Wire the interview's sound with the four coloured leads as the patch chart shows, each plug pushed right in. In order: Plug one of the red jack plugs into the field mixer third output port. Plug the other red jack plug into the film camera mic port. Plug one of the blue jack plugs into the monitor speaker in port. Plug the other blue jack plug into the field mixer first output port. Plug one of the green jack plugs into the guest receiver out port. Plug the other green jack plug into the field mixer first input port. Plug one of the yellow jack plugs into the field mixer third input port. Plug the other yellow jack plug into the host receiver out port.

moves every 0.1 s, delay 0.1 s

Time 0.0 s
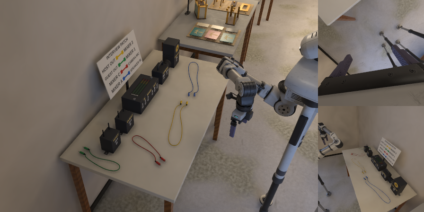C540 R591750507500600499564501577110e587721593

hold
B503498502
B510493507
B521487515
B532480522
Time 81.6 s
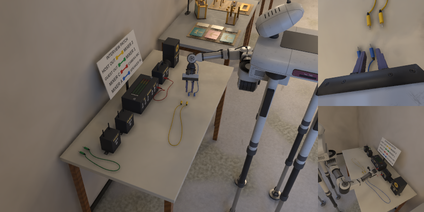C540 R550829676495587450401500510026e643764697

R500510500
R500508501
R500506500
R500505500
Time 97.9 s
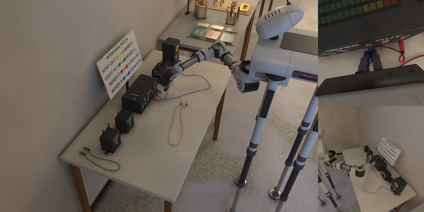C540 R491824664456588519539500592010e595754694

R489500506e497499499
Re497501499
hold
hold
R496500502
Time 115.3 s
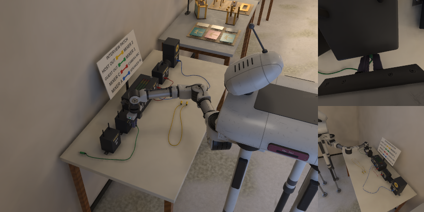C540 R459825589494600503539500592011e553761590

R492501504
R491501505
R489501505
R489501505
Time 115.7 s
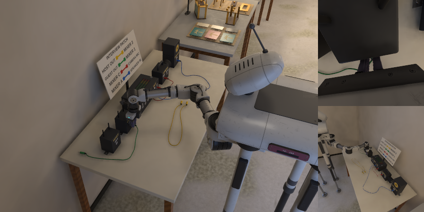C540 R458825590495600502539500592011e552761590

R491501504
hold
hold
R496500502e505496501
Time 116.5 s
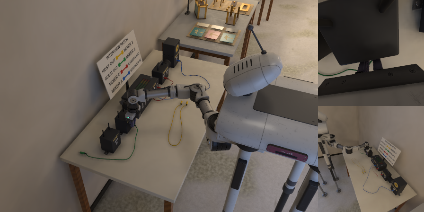C540 R458825590494600503539500592011e552761590

R500500499500500501515
hold
R500499500
hold
hold
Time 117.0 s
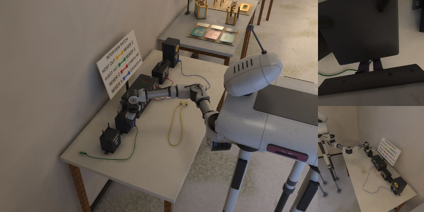C540 R458825590493600503539500592016e552761590

R500500500
R501499500
R504490498
R509480494
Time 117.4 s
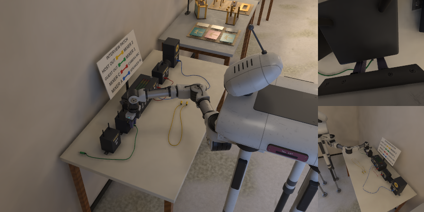C540 R458825590493600503539500592026e552761590

R512478483
R513482470500499500500
R508487455501498501500e505489500
R502491444501497502500e497491499
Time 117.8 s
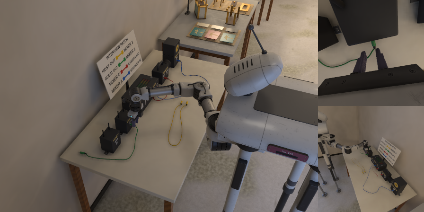C540 R462817583493600503539500592026e557757591

R495494438501497502500e486494498
R489496439500497502500e476496496
R483498441500496503500e467498493
R478500442500496503500e463499491
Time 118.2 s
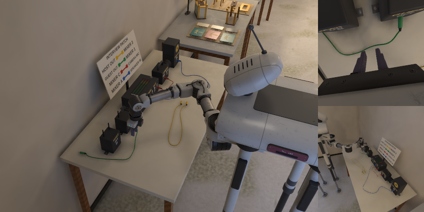C540 R461814560490599505535499594026e552754590

R470499445501496503500
R464500449501496503500
R458500455500496503500
R452501461500496503500e450502475
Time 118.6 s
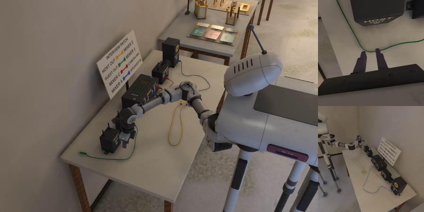C540 R448814535485599505529499596026e529755582

R447501469501496503500e452499472
R443502477501497503500e454501469
R440503487501498503500e458506468
R438505496500498502500e462506467
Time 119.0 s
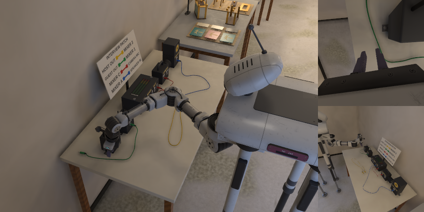C540 R426815523482598505525500597026e510756570

R438506507500498502500e465505466
R440508516
R445512526
R452515533
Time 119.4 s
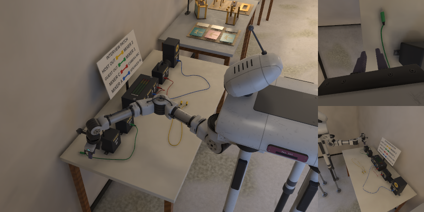C540 R404817524480598505523500597026e499758559

R466518537
R479519537501500501500e490509484
R491517532e498506496
R499514523e502506503
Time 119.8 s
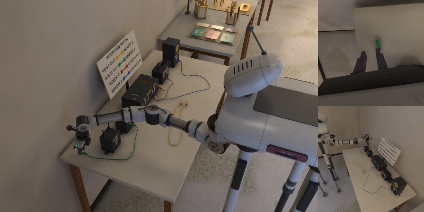C540 R390825537481598504523500597026e491763547

R501507513
R501502505
hold
hold
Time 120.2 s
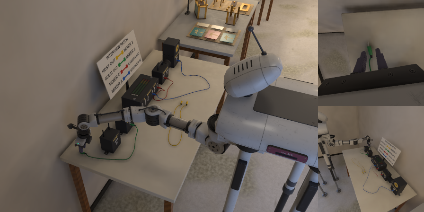C540 R389828543480598505523500597026e491765548

R500505499e500498500
R500509497e500501499
R500512497e500505498
R500511498e501505498
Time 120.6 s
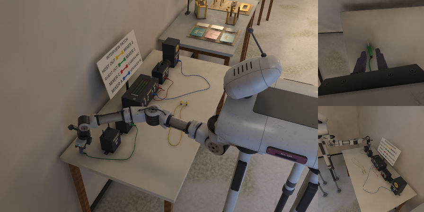C540 R389831542480598505523500597026e491765548

R501511499
R500510499
R499506500
R500503500
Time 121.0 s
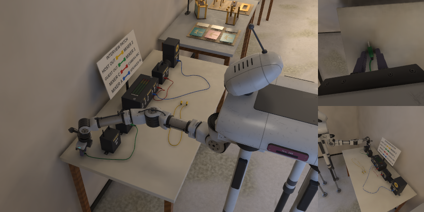C540 R389835542480598505523500597026e491767547

R500502500
hold
R500502500500500500474
hold
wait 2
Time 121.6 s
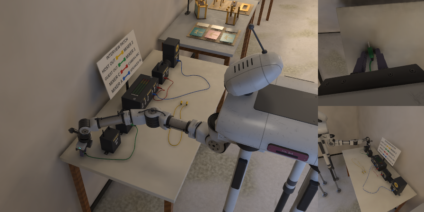C540 R389835542480598505523500597026e491767547

hold
hold
hold
hold
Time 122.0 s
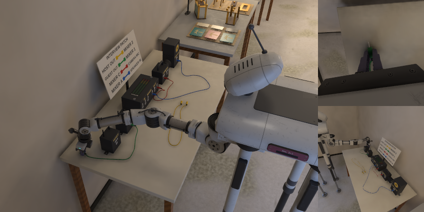C540 R389835541480598504523500597011e491767547

R500493502
R501482500
R505471490
R513467478
R527468468e515479525
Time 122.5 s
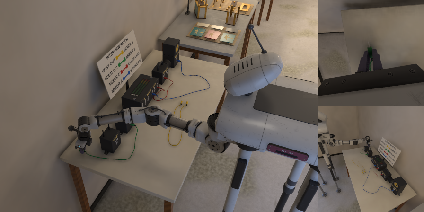C540 R390829540480598505523500597011e492764549

R539471463
R551477465e527481533
R557481471499501499500e531482533
R563485483e535484534
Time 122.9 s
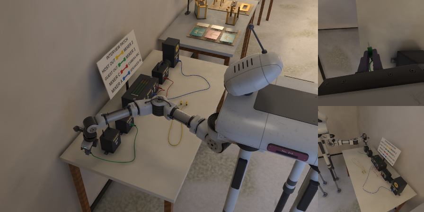C540 R407816525479598506523499597011e503754564

R566488494499502498500e539488534
R565491508499502499500e544491534
R564494520499503499500e551492534
R560497532499503499500
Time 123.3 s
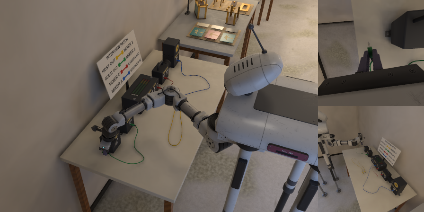C540 R430811524479598506525500597011e516751574

R555498540500503499500
R550501547500503499500e562501525
R545502552500503499500e563500520
R540503556499503499500e562502515
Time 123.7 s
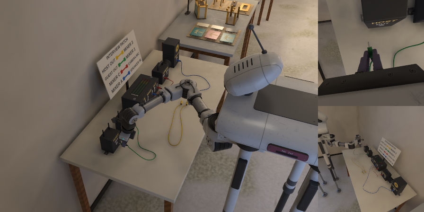C540 R455810542479598507530500596011e546750588

R537504558500503499500e558504510
R533505559500503499500e554505506
R530506560500503500500e548505502
R527507562500503500500e544507500
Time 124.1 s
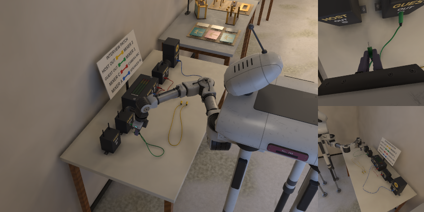C540 R468812562480598507533500594011e564751591

R524507564e536505498
R521509564501502500500e529507498
R519509565501502500500e521509498
R517511565501503500500e515508498
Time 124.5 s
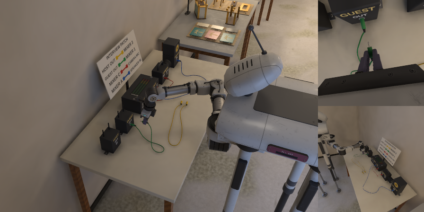C540 R478815591480598507536500593011e582755590

R514514564e507510499
R508513557500502500500e499510501
R504513548e493508502
R499516534501501500500e491509501
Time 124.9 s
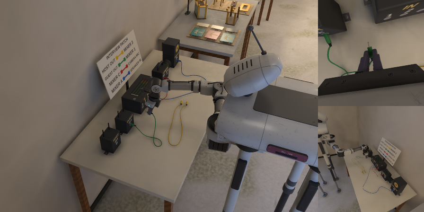C540 R483820614481598507539501592011e583758590

R496515522
R496509510
hold
hold
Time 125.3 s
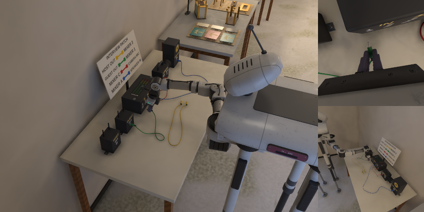C540 R482825624481598508539500592011e580761591

hold
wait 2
R499499501
R498499502
R497500504
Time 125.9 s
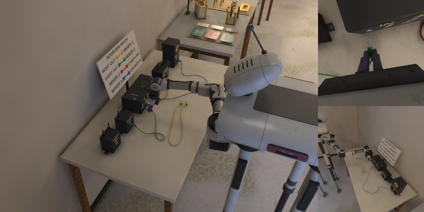C540 R482825624481598508539500592011e579761591

R497500504
R497500504
R497499504
R497499504
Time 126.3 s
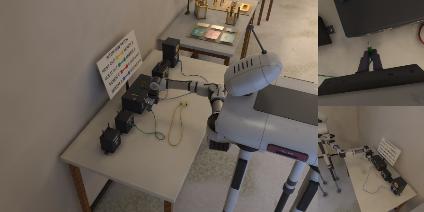C540 R481825626481598508539500592011e578762591

R497500504
R497500504
R497500504
R497499504
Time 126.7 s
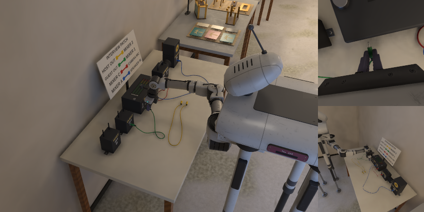C540 R480825627481598508539500592011e576762591

R496500503
R495500503
R494500502
R494499502
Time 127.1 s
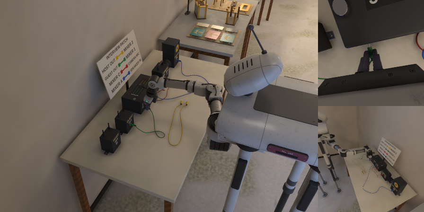C540 R478825629481598508540500592011e574762591

R495500503
R494500503
R493500503
R493500504
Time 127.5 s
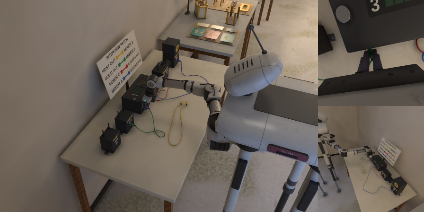C540 R476825629481598508539500592011e572762591

R492500504
R491500505
R489500505
R490500505
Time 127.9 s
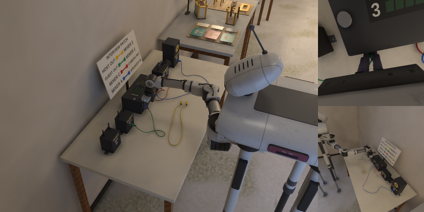C540 R475825630482598507539500592011e569762591

hold
hold
R497500502e504498500
R500500500e508498500
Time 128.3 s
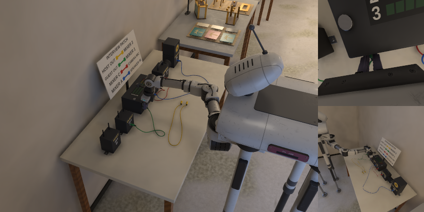C540 R475825630483598507539500592011e569762591

R501500500e507499500
Re504499500
hold
hold
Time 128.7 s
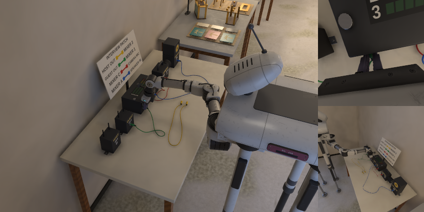C540 R475825630481598508539500592011e570762591

R501499500500500500515
R500499500
hold
hold
hold
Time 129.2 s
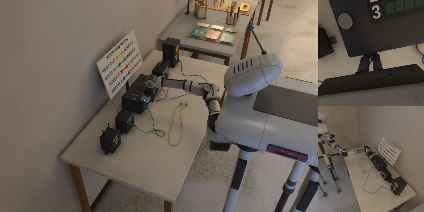C540 R475825630481598508539500592011e570762591

hold
R501499500
R504490498
R510480497500501500500
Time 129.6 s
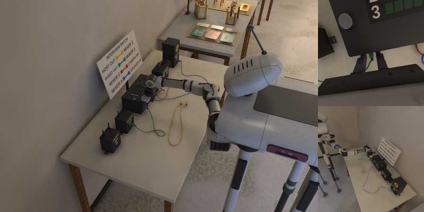C540 R475825630481598508539500592026e570761591

R521476499501507501500
R533478504501515503500
R545484512503524505500e547489493
R553490518504531506500
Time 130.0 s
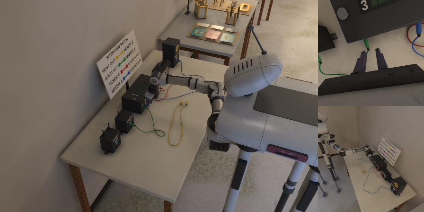C540 R483816630480597512548500588026e579758591

R555496521505535506500
R553499523506536505500
R552503524507536504500e533495488
R551506524508536503500
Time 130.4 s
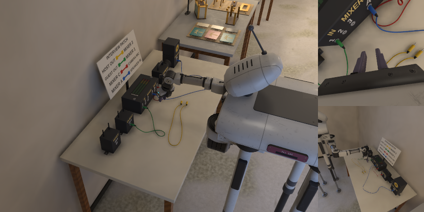C540 R504813638481594528583500556026e599756586

R550510524508536503500
R548514523508536502500
R544518522507532500500e507507497
R536520518506526499500e503507499
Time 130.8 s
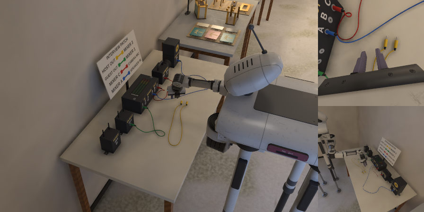C540 R525817648496590544600500508026e608756582

R524522512504518499500e500507500
R513521506502510500500
R505512503501504500500
hold
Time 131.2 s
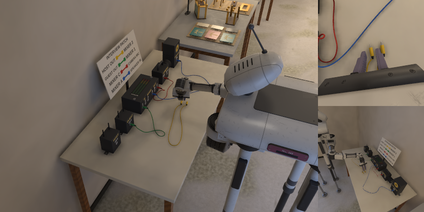C540 R536826654510587549598500480026e609760582

R500500500
hold
hold
hold
